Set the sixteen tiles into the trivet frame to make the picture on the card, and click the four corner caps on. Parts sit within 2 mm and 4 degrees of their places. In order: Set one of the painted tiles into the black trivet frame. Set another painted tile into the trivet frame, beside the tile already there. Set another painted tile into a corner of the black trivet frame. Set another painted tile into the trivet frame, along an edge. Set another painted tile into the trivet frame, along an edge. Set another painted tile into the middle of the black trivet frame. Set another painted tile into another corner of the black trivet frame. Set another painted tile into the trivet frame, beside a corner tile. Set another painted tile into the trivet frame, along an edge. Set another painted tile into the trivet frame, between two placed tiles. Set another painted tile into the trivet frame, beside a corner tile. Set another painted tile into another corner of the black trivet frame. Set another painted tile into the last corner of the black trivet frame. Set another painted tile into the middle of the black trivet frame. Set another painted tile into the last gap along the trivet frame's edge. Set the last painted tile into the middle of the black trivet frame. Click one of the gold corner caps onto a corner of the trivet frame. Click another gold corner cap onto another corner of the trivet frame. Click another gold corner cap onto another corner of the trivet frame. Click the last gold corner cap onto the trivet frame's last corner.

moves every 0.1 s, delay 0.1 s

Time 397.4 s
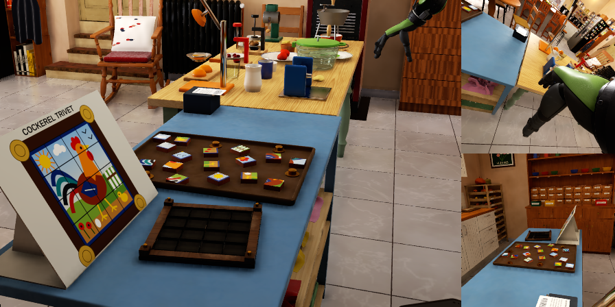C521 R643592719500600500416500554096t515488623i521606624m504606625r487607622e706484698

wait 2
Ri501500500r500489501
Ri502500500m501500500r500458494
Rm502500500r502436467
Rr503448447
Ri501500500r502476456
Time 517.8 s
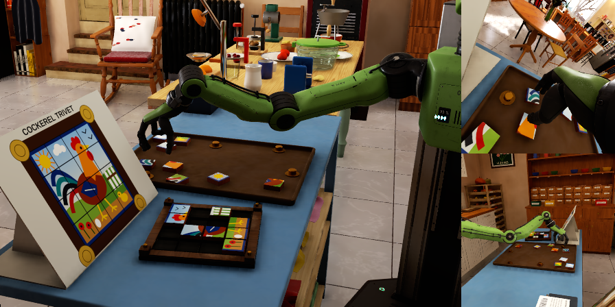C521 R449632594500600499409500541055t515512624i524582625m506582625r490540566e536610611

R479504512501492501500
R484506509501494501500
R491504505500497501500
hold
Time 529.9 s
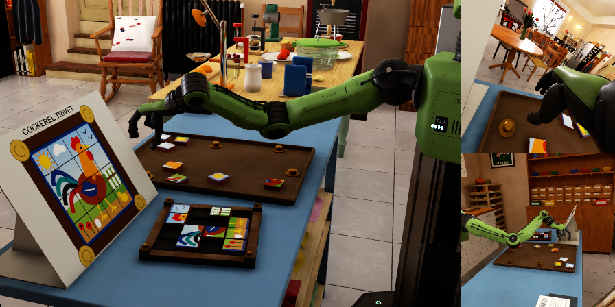C521 R439624592467594506422469554056t516511624i524582625m506582626r490540566e531617611

R476501513509484520500
R480502510509482518500
R484503508508481515500
R487503507508481512500
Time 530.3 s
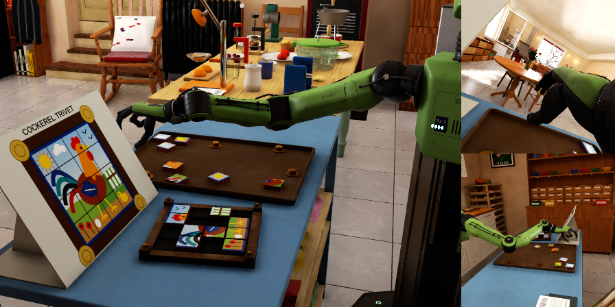C521 R428624597441580507425442530056t516511624i524582625m506582626r490540566e535616626

R490504506508480509500
R492504507508479507500
R495504508508479504500
R497504508507480502500
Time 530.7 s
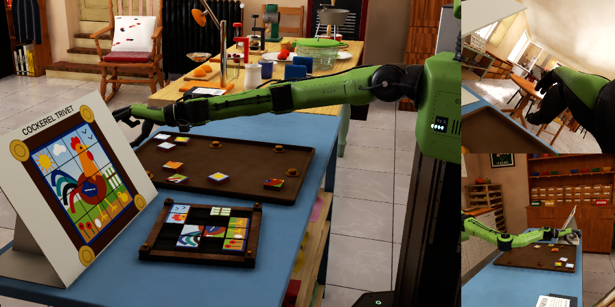C521 R424625600431572497428431500056t516511624i524582625m506582626r490540566e538608639

R499504509507480499500
R501504511508480497500
R503503513508481495500
R505503515508482493500
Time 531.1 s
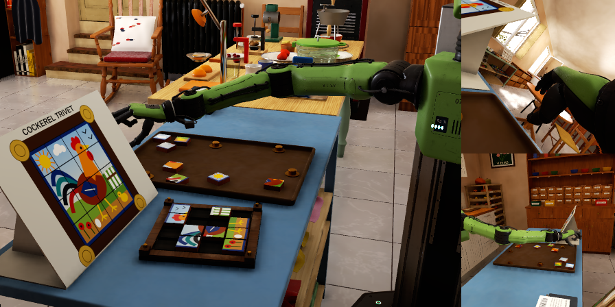C521 R424628604435574485431434471056t516511624i524582625m506582626r490540566e539596644

R508503518509484491500
R510504520509485489500
R513504521509486487500
R516504523509487485500
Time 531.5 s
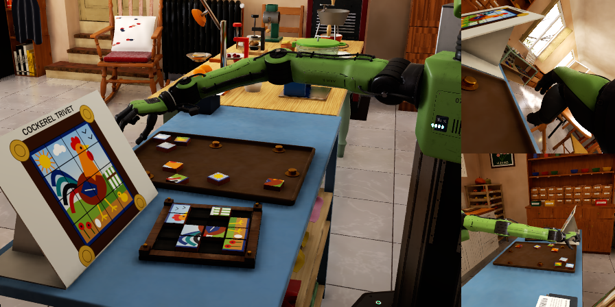C521 R428630612450584482432448448056t516511624i524582625m506582626r490540566e537585643

R520504525510489483500
R524505526510490481500
R528505527510492480500
R531505527510493479500
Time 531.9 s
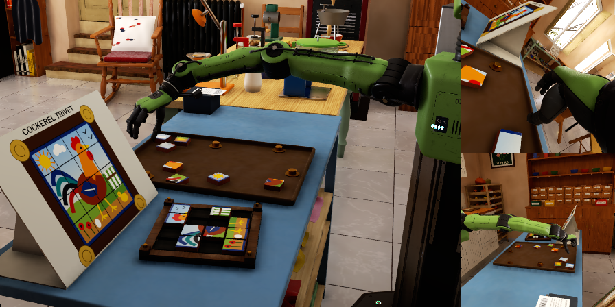C521 R436632621471595487432470433056t516511624i524582625m506582626r490540566e534579637

R529503524510495481500
R525501518508497484500
R515500510504499491500
hold
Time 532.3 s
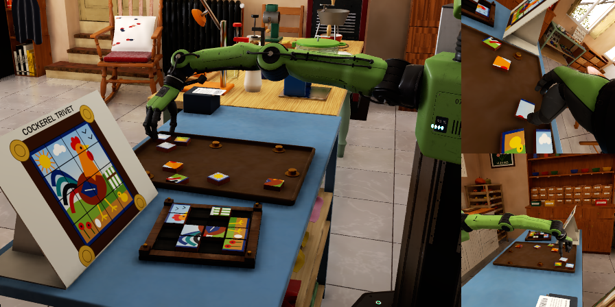C521 R449633632500600499433499425056t516511624i524582625m506582626r490540566e532579632

R501501501501500499500
hold
hold
R502508498500498500500
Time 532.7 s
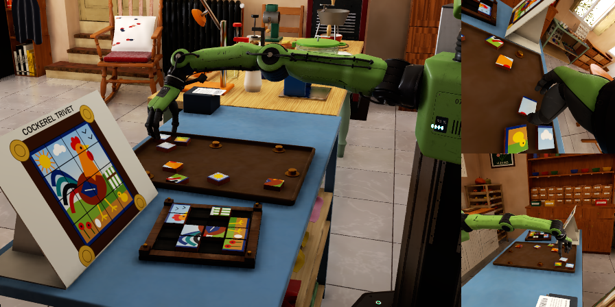C521 R450634632501600500433501425056t516511624i524582625m506582626r490540566e531580632

R503516497500497501500
R502520498
R502518499
R501515499500501500500
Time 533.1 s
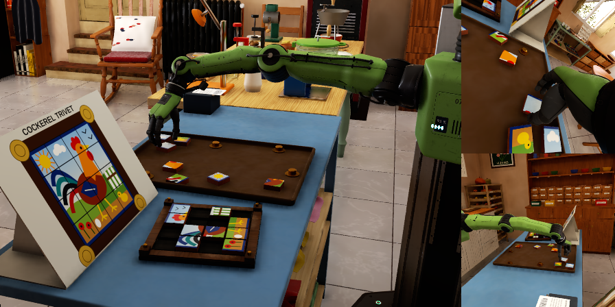C521 R451640632501600500435500424056t516511624i524582625m506582626r490540566e532581633

R500511499500502500500
hold
hold
hold
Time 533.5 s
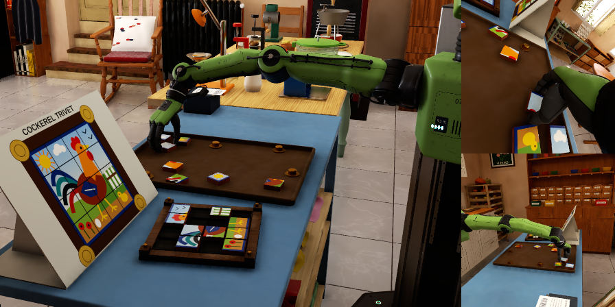C521 R451644631501600500434500425056t516511624i524582625m506582626r490540566e532581634

hold
R500500500
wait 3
Rt499505500i500495500m500495500
hold
Rt500505500i500495500m500495500
Rt500504500i500495500m500494500
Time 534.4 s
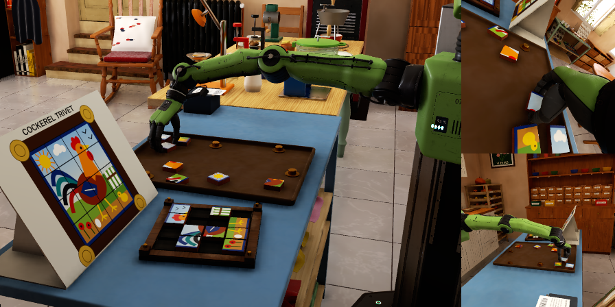C521 R451644631501600500434500425048t515515624i524578625m506578626r490540566e532581634

Rt500504500i500495500m500495500
Rt500504500i500495500m500498500
Rt500499500i500495500m500500499
Rt500501500i500499500m500498499
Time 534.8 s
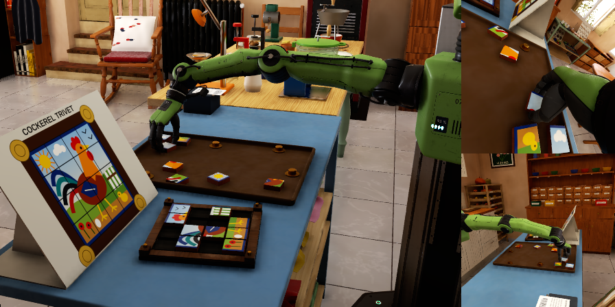C521 R451644631500600500434500425042t515517625i524573626m506575626r490540566e532581634

Rt500506499i499498499m500495499r500500499
Rt501512498i499497499m500494499r500500497
Rt501514498i499495499m500494499
Rr500500497
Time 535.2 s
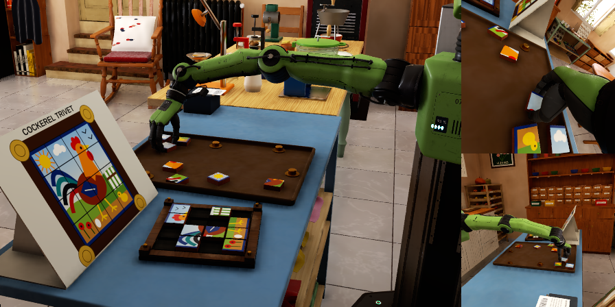C521 R451644631501600500434500425041t515517624i523572625m507574625r490540564e532581634

Ri500494499m500493498r500500497
hold
Rr500500497
hold
Rr500501497
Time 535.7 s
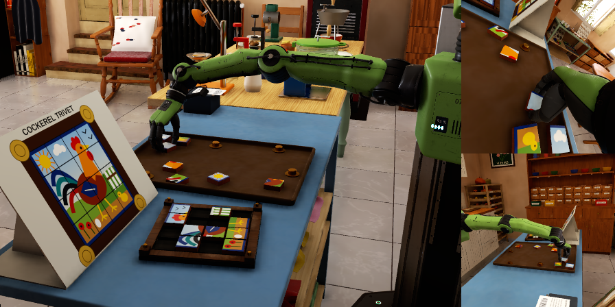C521 R451644631500600500434500425040t515518624i524572625m507574625r490540560e532581634

hold
hold
R500499500r500501498
R500497500e500497501
R500493500e500493501
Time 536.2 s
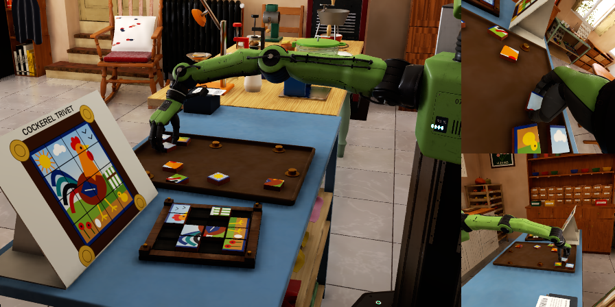C521 R451644631501600500434500425040t515518624i524572625m507574625r490541557e532581634

R500489500r499501500e500489501
R501486500e500486501
R501483500e500482501
R500480500e500479501
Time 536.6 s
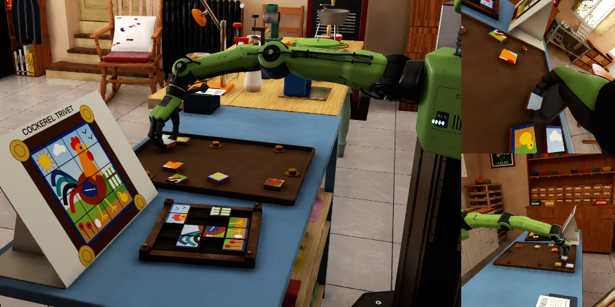C521 R451640631501600500434500425040t515518624i524572625m507574625r489543556e532577634

R500477500e500479500
R500474500e500479499
R500474499e500478499
R501476499e500478500
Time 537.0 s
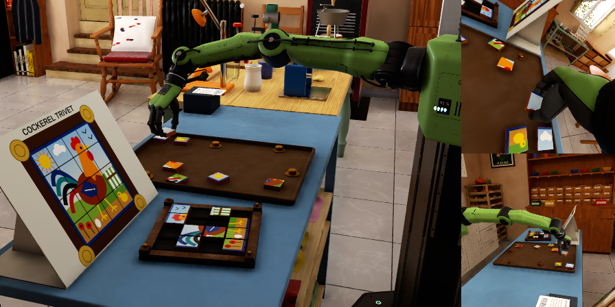C521 R451632632501600500434500425040t515518624i524572625m507574625r489543556e532569634

R501476500e500478500
R501478500e500478500
R500477500e500478500
R500477500e500478500
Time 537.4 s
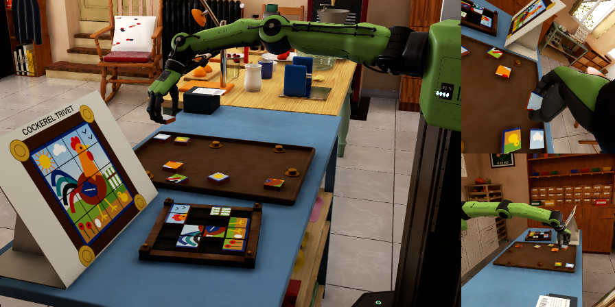C521 R451621632501600500434500425040t515518624i524572625m507574625r489543556e532559634

R500477500e500478500
R501478499e500478500
R501478499e500478500
R501477500e500478500
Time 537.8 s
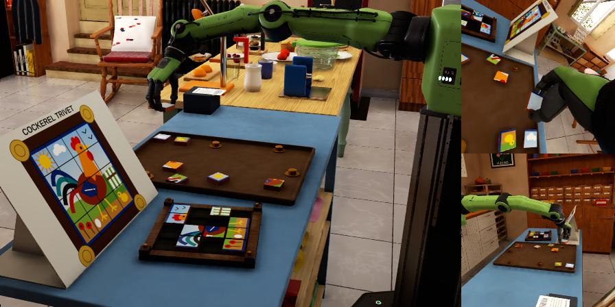C521 R451611631501600500434500425040t515518624i524572625m507574625r489543556e532549634

R501476500e500478500
R500476500e500477500
R500477500e500478500
R501479500e500479500
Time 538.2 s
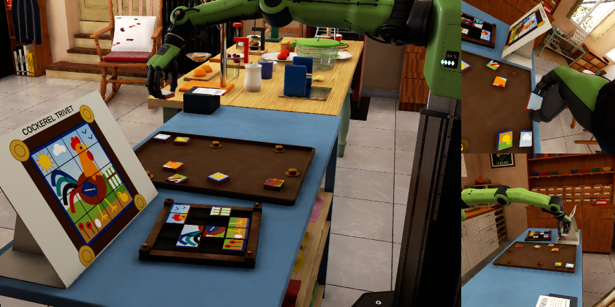C521 R451601632501600500434500425040t515518624i524572625m507574625r489543556e532540634

R501478500e500479500
R500478499e500478500
R500477499e500478500
R501478499e500478500
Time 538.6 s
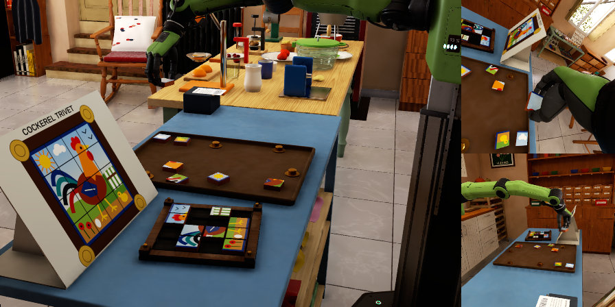C521 R451593632501600500434500425040t515518624i524572625m507574625r489543556e532530634

R501477500e500478500
R501476500e500478500
R500476500e500478500
R500477500e500478500
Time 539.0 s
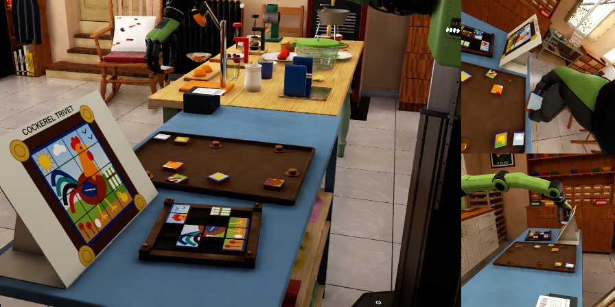C521 R451582632501600500434500425040t515518624i524572625m507574625r489543556e532521634

R501477500e500478500
R501476500e500477500
R501477500e500478500
R500477499e500478500
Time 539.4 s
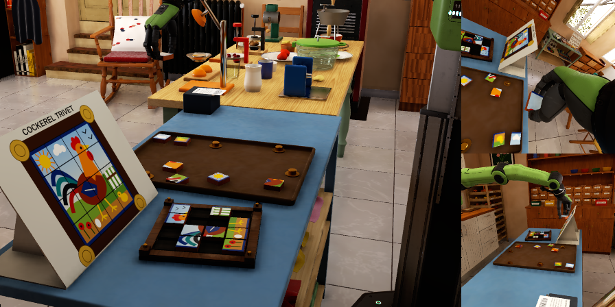C521 R451574632501600500434500425040t515518624i524572625m507574625r489543556e532511634

R500478499e500478500
R500478499e500478500
R501478500e500479500
R501478500e500479500
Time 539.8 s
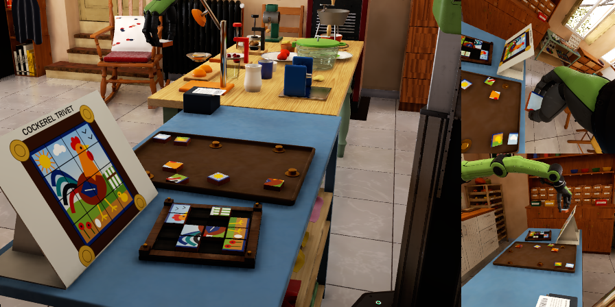C521 R451563631501600500434500425040t515518624i524572625m507574625r489543556e532501634

R501477500e500479500
R501478500e500479500
R500480500e500479501
R500484500e501480502
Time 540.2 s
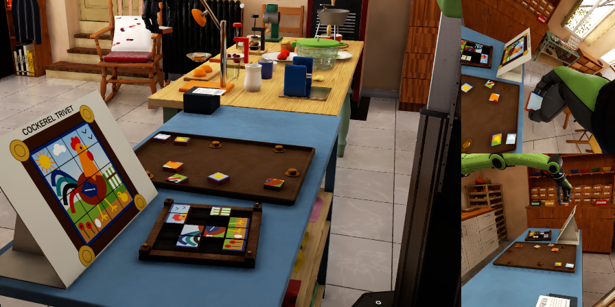C521 R451554632501600500434500425040t515518624i524572625m507574625r489543556e532492634

R501488499e501484501
R501491499e500489501
R500494500e500494500
hold
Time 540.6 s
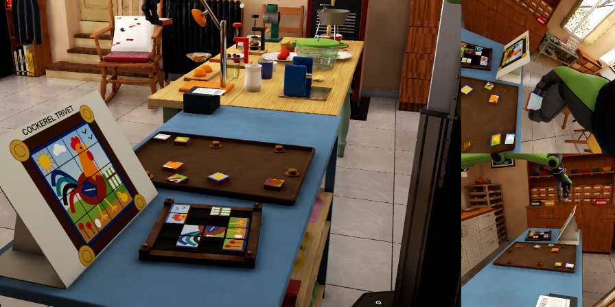C521 R451548631501600500434500425040t515518624i524572625m507574625r489543556e532485634

hold
hold
B500500506
B500500519
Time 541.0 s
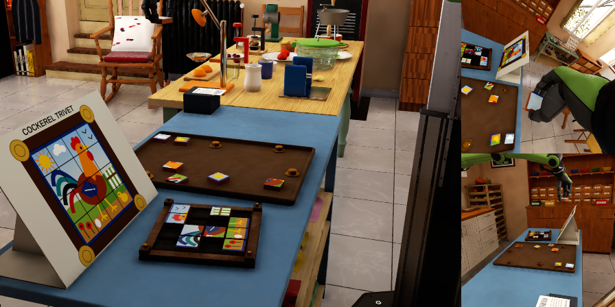C521 R451548631501600500434500425040t515518624i524572625m507574625r489543556e533485634

R500499498 B500500536
B500500551
R499499496 B500500563
R500499496 B500500569
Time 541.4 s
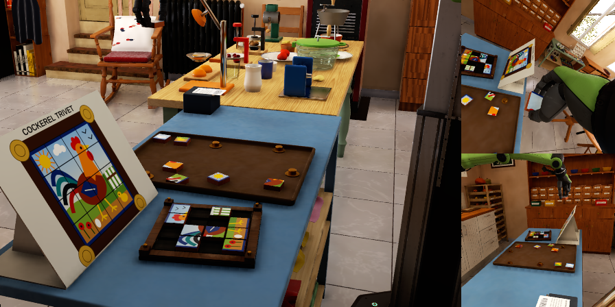C521 R447548608501600500443500418040t515518624i524572625m507574625r489543556e528485623

B500500570
B500500565
B500500556
R500499502 B500500544
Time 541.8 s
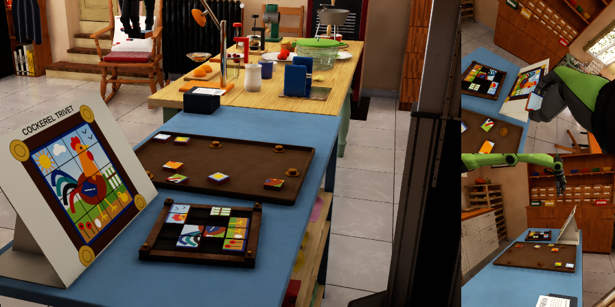C521 R447548566501600500461501408040t515518624i524572625m507574625r489543556e523485597

B500500528
R500499503 B501500511
R500499504 B507500501
B517500498
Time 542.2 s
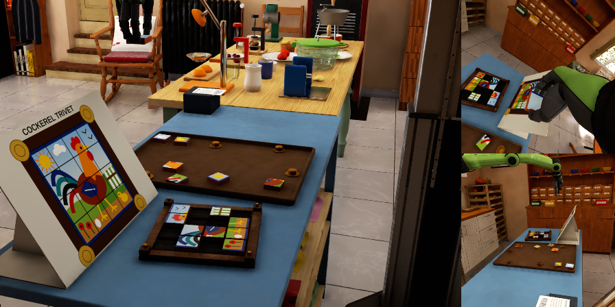C521 R449548551501600501467501406040t515518624i524572625m507574625r489543556e523485585

B529500499
B540500500
B549500501
B557500500
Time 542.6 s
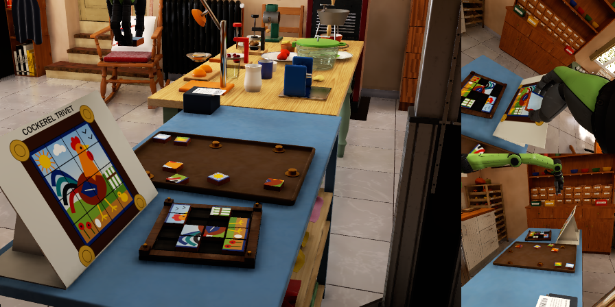C521 R445548540501600500467500406040t515518624i524572625m507574625r489543556e520485575

R500500499 B563500500
B566500500
B567500500
B567500500
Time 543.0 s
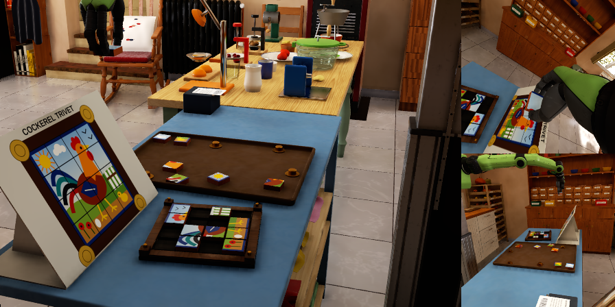C521 R437548514500600500467500406040t515518624i524572625m507574625r489543556e513485550

B564500500
B558500500
B551500500
B542500500
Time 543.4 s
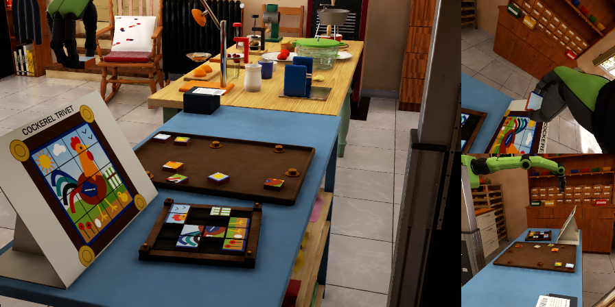C521 R430548488501600500467501406040t515518624i524572625m507574625r489543556e506485524

B532500500
B521500500
B510500499
B502500492
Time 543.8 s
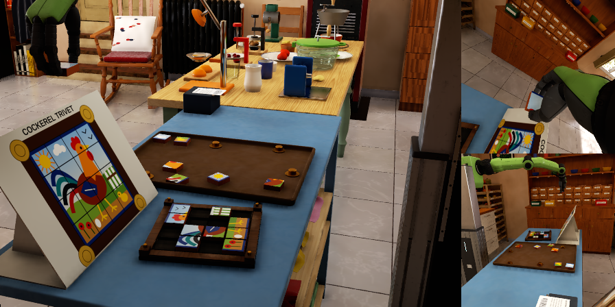C521 R427548476501600501467501406040t515518624i524572625m507574625r489543556e502485510

B499500479
R501499504 B499500462
B500500447
R499500502 B500500436
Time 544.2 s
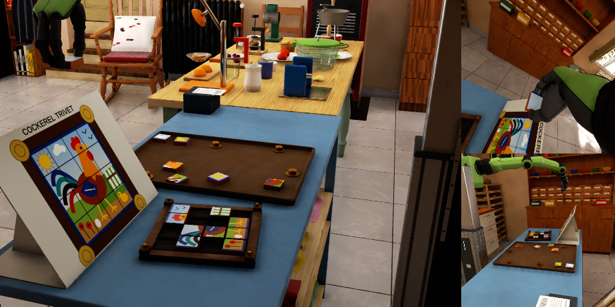C521 R425548492501600500460501408040t515518624i524572625m507574625r489543556e502485517

B500500430
B500500428
B500500431
R501499500 B500500438
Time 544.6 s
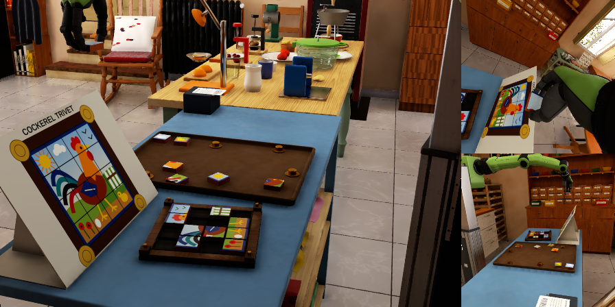C521 R426548536501600500442500419040t515518624i524572625m507574625r489543556e506485543

B500500449
B500500463
R499499497 B500500480
R499499496
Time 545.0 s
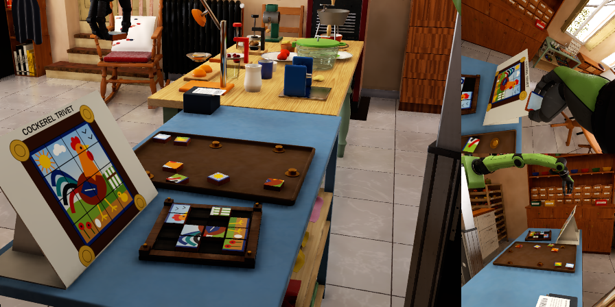C521 R432548564500600500431500427040t515518624i524572625m507574625r489543556e513485562

hold
hold
hold
hold
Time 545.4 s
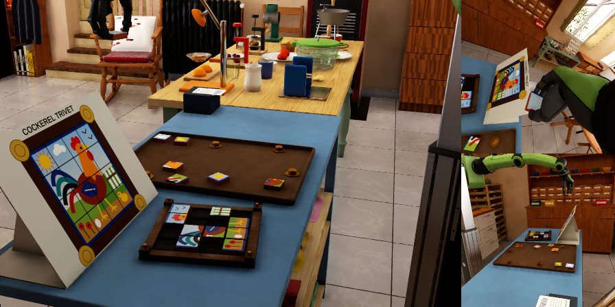C521 R432548563501600500431500428040t515518624i524572625m507574625r489543556e513485563

hold
R494506500499504503500
R487513500499509507500
R483518501498514510500
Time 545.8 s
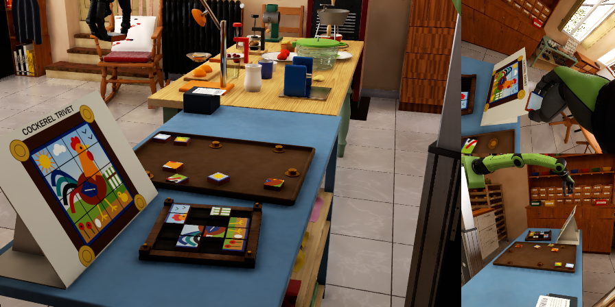C521 R430549563497600499428498430040t515518624i524572625m507574625r489543556e513485563

R481521502497517511500
R483523504496518512500
R485523505497519512500
R488521507497521511500
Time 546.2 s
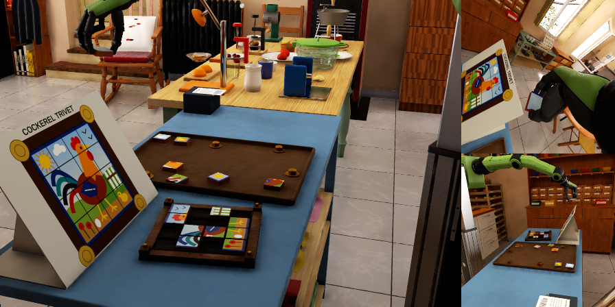C521 R422558565482598498415483450040t515518624i524572625m507574625r489543556e516488568

R493522509496522511500
R497523511496522510500
R501523512496523509500
R505523514496524508500
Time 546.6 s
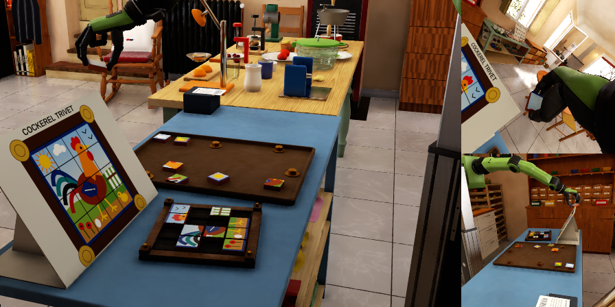C521 R419567568469595500408470476040t515518624i524572625m507574625r489543556e520494573

R509523514495525508500
R515524512494526507500
R519526510494527507500
R522528505492527506500
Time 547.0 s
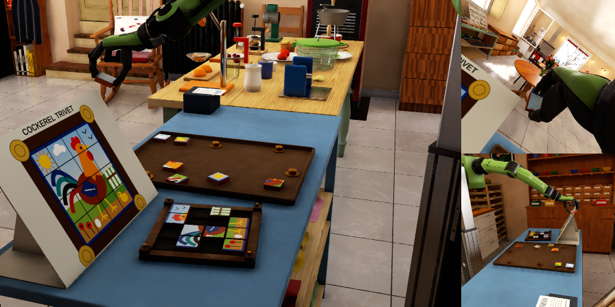C521 R423578575459591507411458518040t515518624i524572625m507574625r489543556e525503578

R524530498490528505500
R527531490488529503500
R529532483487530502500
R531533476486530500500
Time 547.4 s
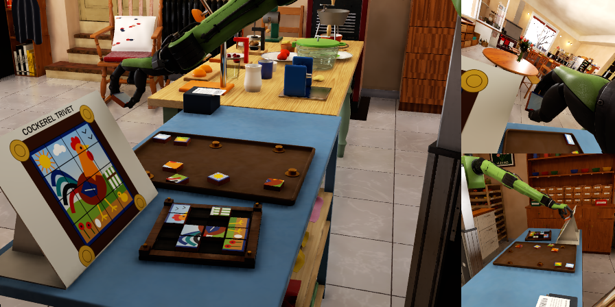C521 R432590574457589511427458553040t515518624i524572625m507574625r489543556e532520578

R532534470485530499500
R532534465485530497500
R532535462486530495500
R533536459487528493500
